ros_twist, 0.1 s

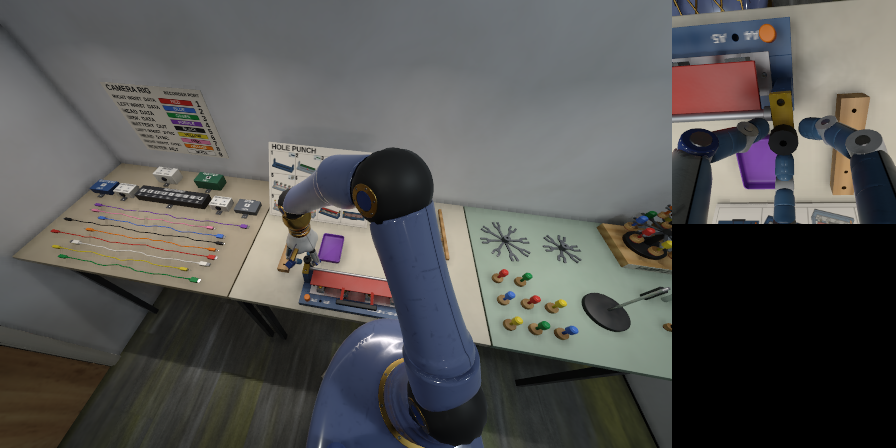R 373 324 122, -3 -4 -100, 55 83 -5, 31, tips 0 -23 147, 20 12 147, -20 12 147. Base. Camera 14 165 790, 61 11 -79, 18 -98 0

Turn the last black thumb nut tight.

twist: {linear: {x: 0.000, y: 0.000, z: 0.000}, angular: {x: -0.01, y: 0.03, z: 2.13}}
gripper: {position: 0.031}
thumb: {thumb_x: 0.000, thumb_y: 0.000, thumb_z: 0.000}
index: {index_x: 0.000, index_y: 0.000, index_z: 0.000}
middle: {middle_x: 0.000, middle_y: 0.000, middle_z: 0.000}
cmd_vel: {linear: {x: 0.000, y: 0.000}, angular: {z: 0.00}}
